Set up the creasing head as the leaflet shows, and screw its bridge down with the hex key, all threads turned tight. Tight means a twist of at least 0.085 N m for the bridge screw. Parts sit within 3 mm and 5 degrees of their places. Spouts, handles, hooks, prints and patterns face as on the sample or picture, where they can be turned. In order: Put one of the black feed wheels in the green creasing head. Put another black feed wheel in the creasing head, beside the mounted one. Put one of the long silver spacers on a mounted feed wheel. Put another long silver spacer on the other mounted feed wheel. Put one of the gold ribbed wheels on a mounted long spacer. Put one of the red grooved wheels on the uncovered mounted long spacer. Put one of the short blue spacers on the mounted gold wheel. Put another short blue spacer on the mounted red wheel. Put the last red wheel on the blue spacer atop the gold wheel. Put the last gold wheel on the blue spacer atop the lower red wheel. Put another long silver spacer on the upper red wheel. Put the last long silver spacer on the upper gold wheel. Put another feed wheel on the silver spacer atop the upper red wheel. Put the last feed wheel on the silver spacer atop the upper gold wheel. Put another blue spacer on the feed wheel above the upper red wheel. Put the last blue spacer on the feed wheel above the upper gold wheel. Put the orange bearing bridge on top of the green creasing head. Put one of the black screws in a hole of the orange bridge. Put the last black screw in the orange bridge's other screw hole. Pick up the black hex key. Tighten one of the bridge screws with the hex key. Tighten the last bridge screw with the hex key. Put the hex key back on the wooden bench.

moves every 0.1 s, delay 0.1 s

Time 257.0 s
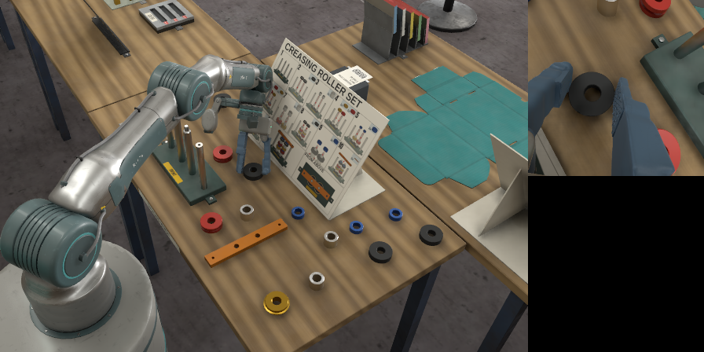C545 R481770524485577437403500523055e452676490

R466448500502518499500
R464449501501520500500
R464449501500520501500
R464448501500520501500
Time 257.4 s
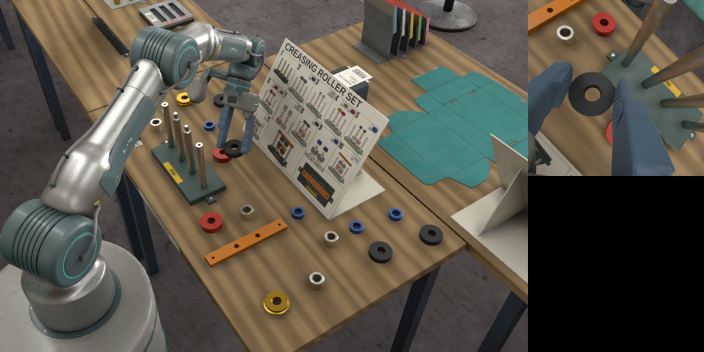C545 R468748525472579446412501547055e448653485

R464448501500520501500
R464448501499520502500
R465450501498519502500
R468461501498518502500
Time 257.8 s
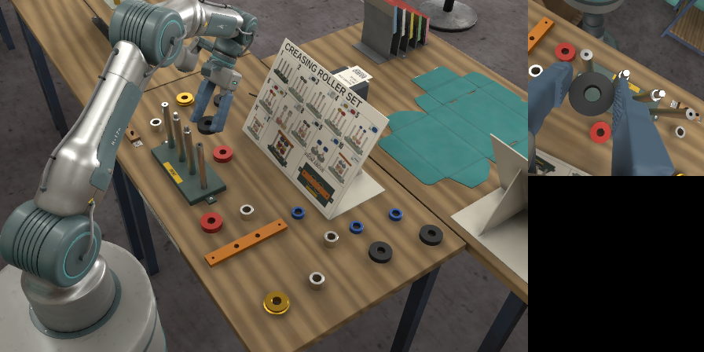C545 R452726526457579456429500570055e443635477

R474477501499515502500
R485504500499509502500
R495524499
R499522499
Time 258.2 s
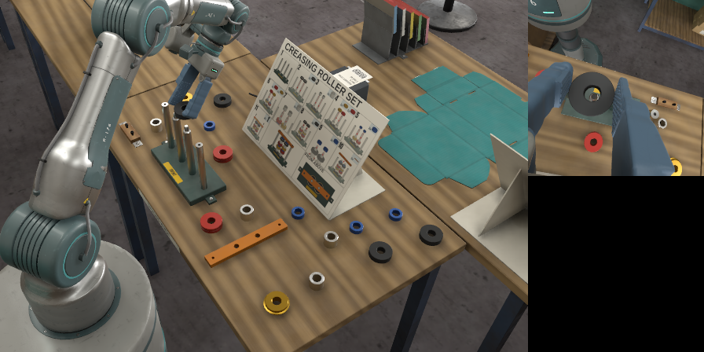C545 R442718527447577465445500584055e439627472

R500507499
hold
hold
hold
